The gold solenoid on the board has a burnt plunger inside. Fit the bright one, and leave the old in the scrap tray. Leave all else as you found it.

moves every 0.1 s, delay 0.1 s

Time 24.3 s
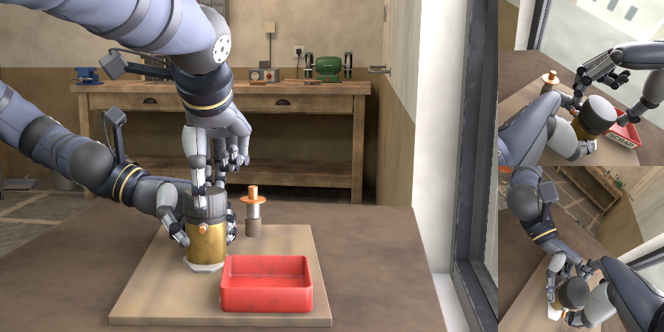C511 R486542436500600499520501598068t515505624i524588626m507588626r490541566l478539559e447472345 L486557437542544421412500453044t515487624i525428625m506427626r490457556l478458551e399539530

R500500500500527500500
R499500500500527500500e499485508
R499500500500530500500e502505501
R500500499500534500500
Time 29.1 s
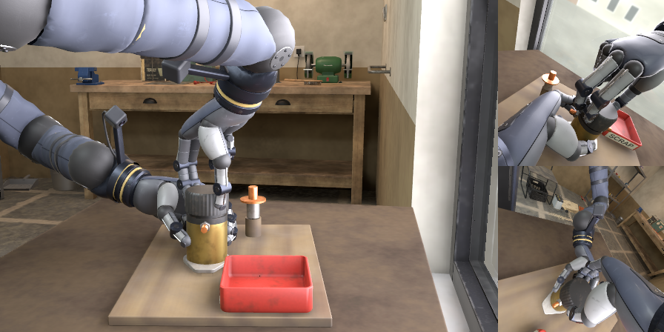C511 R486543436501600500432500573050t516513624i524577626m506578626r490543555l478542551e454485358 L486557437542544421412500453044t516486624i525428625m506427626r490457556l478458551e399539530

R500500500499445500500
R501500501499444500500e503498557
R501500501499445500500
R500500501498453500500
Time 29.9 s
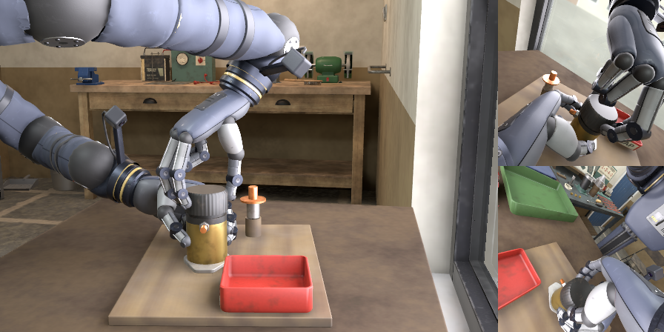C511 R486543435500600500410500456050t514513624i524577626m506578626r490543555l478542550e456484392 L486557437542544421412500453044t515486624i525428625m506427626r490457556l478458551e399540530

Rt498518498i500491499
R500498501t499508500i500496500m500494499
Rt500499500i500501500m500501500
R500498501500502500500t501498500i499502500m500502500
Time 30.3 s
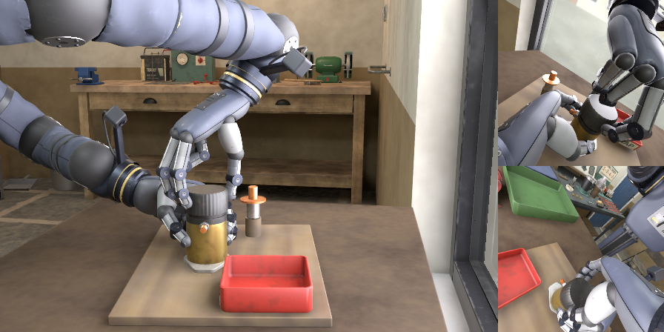C511 R486542435500600500410500456051t514513624i524577626m506579626r490543555l478542550e456484393 L486557437542544421412500453044t515486624i525428625m506427626r490457556l478458551e399540530

R499498501500511500500t501497500i499503500m500503500
R499498501500524500500t500496500i500503500m500503500
R499499500500538500500t500493500i500509500m500508500r500499502l500499501e503503476
R500500500500549500500t500495500i500509500m500506500r500498506l501497503
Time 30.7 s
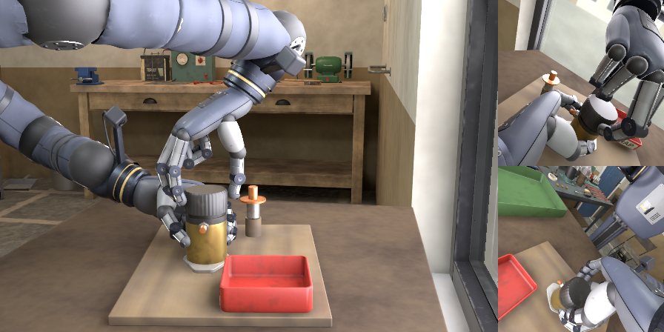C511 R486542436500600500402500479058t514509624i524581626m506583626r490543555l478542551e456484390 L486557437542544421412500453044t515486624i525428625m506427626r490457556l478458551e399540530

R500500499500555500500i500506500r500499505l500498504e500502451
R499500499501556500500t501500500i500501499r500499507l501498506
R499499500501555500500e493498441
R499499500501555500500r500499505l500500503
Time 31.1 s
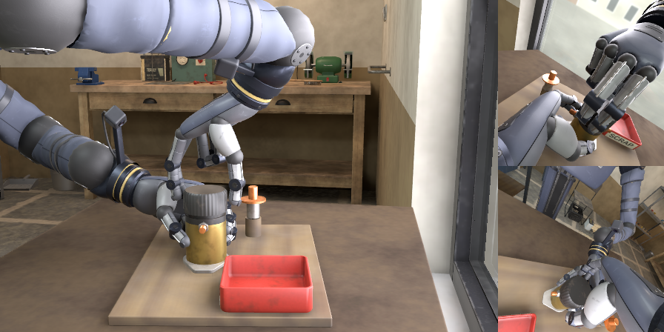C511 R486542436501600499417501556068t515505624i524588625m506588626r490541562l478539556e456485372 L486557437542544421412500453044t515486624i525428625m506427626r490457556l478458551e399539530

R500499500501556500500m500500499r500500502l500500502e485489448
R500500500501555500500r500500502
R499499500501548500500
R499499501501542500500l501500501e488472480
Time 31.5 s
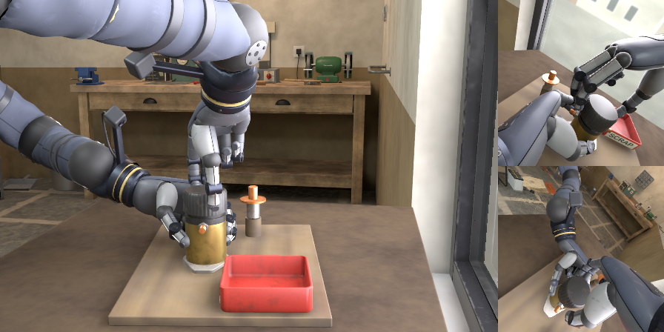C511 R486542436500600499484501599067t515506624i524588625m506588625r490540566l478539559e451481350 L486557437542544421412500453044t515486624i525428625m506427626r490457556l478458551e399539530

R500500501501538500500
R500500500501533500500e493464500
R499500500500529500500
R499499500500527500500e496470509
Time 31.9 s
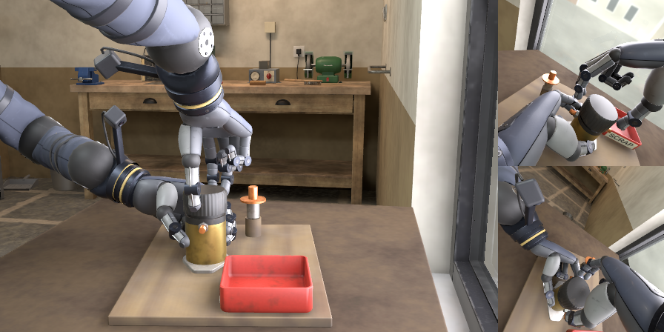C511 R486542436500600500536500593067t515506624i524588625m506588625r490540566l479539559e447468345 L486557437542544421412500453044t515487624i525428625m506427626r490457556l478458551e400540530

R499499500500527500500e499487506
R500500500500530500500e502504501
R500500500500534500500
R501499500501536500500
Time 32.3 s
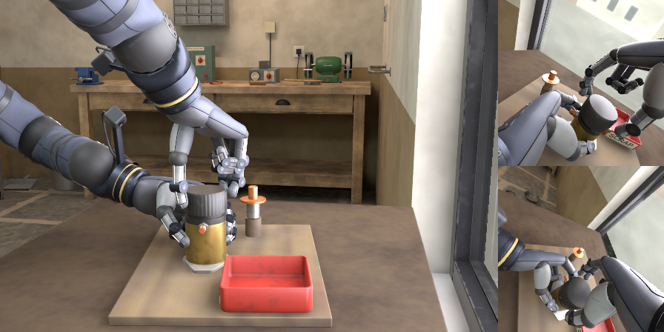C511 R486542435500600499572501570067t515506624i524588625m506588625r490540566l479539559e446462348 L486557437542544421412500453044t515486624i525428625m506427626r490457556l478458551e399539530

R501499501500542500500
R501500501500550500500
R500500501500554499500e513497542
R500500500500556500500
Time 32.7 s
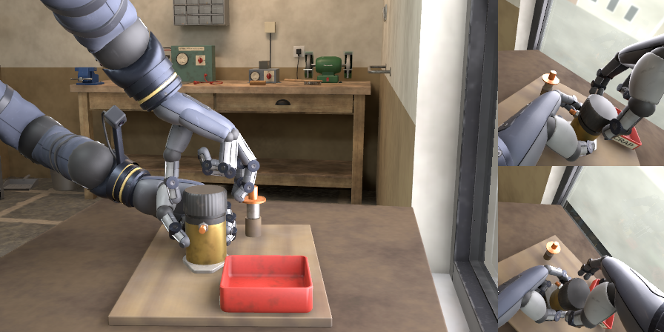C511 R486542436500600501599500511067t515506624i524588625m506588625r490540566l479539559e450464356 L486557437542544421412500453044t515487624i525428625m506427626r490457556l478458551e399539530

R500499500499556500500e510502550
R499500500499556501500
R499500500500556501500e506511544
R499501500500555501500
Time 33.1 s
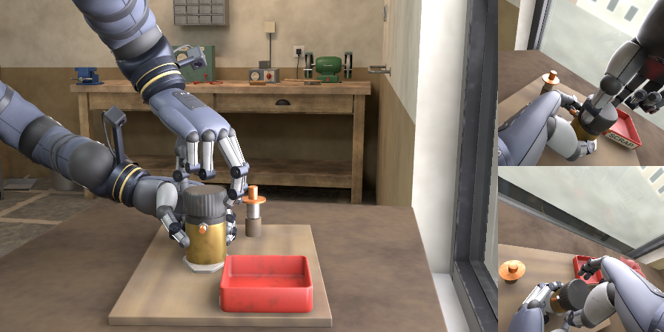C511 R486542435500600501575500434067t515506624i524588625m506588625r490540566l479539559e454465375 L486557437542544421412500453044t515487624i525428625m506427626r490457556l478458551e399540530

R499500500500545500500
R498500500499533500500
R499500500500519500500e500504512
R500500500500507500500
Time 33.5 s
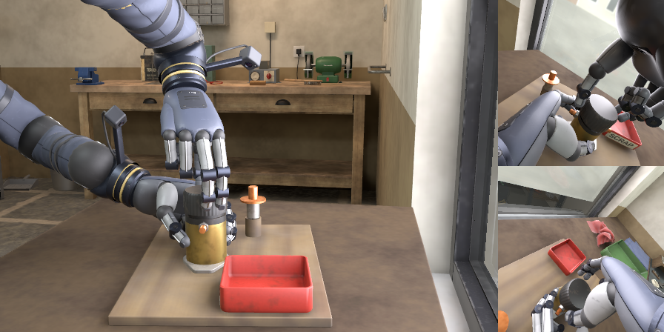C511 R486542435500600500524500403067t515506624i524588625m506588625r490540566l479539559e455471388 L486557437542544421412500453044t515487624i525428625m506427626r490457556l478458551e399539530

hold
hold
R499500500t500502500i500496500m500498500
R499501500t500511500i500488500m500489500
R500501500t500512500i500488500m500488500
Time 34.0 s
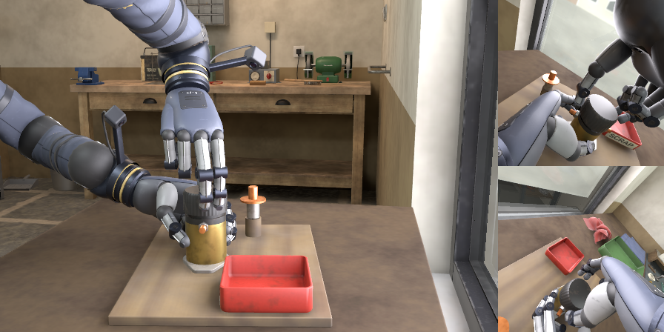C511 R486542435500600500521500402067t515506624i524587625m506588625r490540566l479539559e455470389 L486557437542544421412500453044t515487624i525428625m506427626r490457556l478458551e399539530

R500501500500498500500t500503500i500498500m500499500
R500501500500489500500t500507499i500499500m500501499r500500498l500500499
R500501499500477500500t501515498i499496500m500497499r500500497l500500497
R500500499500463500500t501519497i499492499m500493498
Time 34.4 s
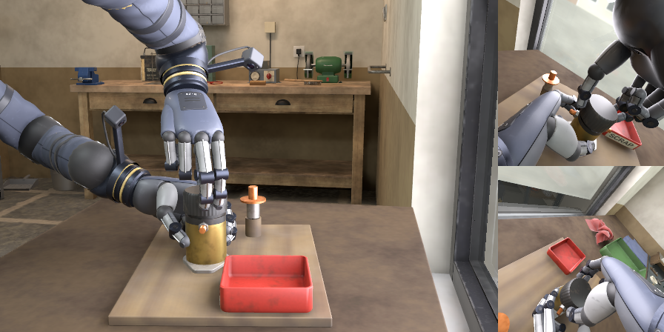C511 R486543436500600500528500404054t516512624i524580625m506582625r490540566l479539559e455470388 L486557437542544421412500453044t515487624i525428625m506427626r490457556l478458551e399539530

R500499499500451500500m500493499r500500497e497484469
R500500498500445500500t500521497i499489499m500490499r500500497l501501498 Lt503466491i497516496m500518493
R500499499500444500500l501501498e493487456
R501499499500444500500t499521497r500500497l501501498
